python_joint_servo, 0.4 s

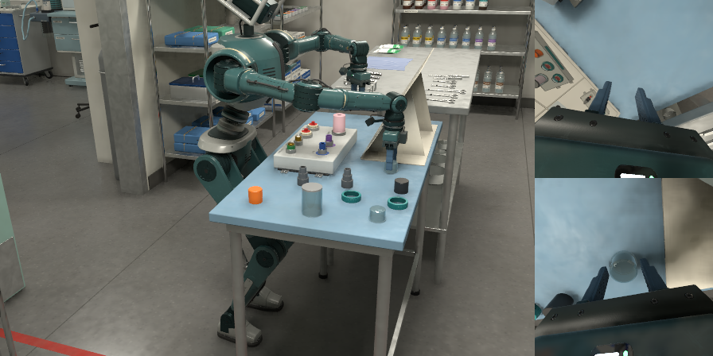R joints 85 17 -97 59 -89 81 -138, 584 -116 28, 0 0 -100, 0 100 0, 56. L joints 91 77 -89 124 -89 91 -88, 360 318 114, 0 -1 -100, -71 71 -1, 43. Torso joints 377. Base. Camera 886 -1916 728, -36 85 -38, 93 38 -3
right.servo_j([1.491, 0.293, -1.696, 1.024, -1.559, 1.405, -2.404])
right.gripper.move(0.056)
left.servo_j([1.591, 1.337, -1.556, 2.160, -1.545, 1.589, -1.535])
left.gripper.move(0.043)
torso.move(0.377)
base.move(0.000, 0.000, 0.000)

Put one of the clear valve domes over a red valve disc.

right.servo_j([1.484, 0.291, -1.698, 1.021, -1.563, 1.398, -2.405])
